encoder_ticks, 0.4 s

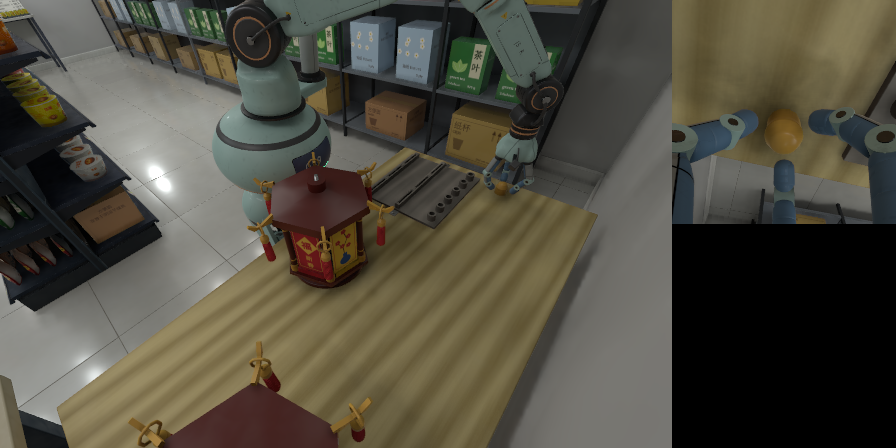R joints -28 64 73 -3 39 -130, 525 287 23, -1 0 -100, -94 34 1, 46, tips 0 -31 147, 26 15 146, -27 16 146. Torso joints 318. Base. Camera 592 -515 562, -47 55 -69, 80 59 -8
1732,2781,2881,2014,2489,570,46,0,-31,147,26,15,146,-27,16,146,318,0,0,2048

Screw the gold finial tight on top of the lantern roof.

1732,2799,2872,2014,2478,570,46,0,-31,147,26,15,146,-27,16,147,318,0,0,2048
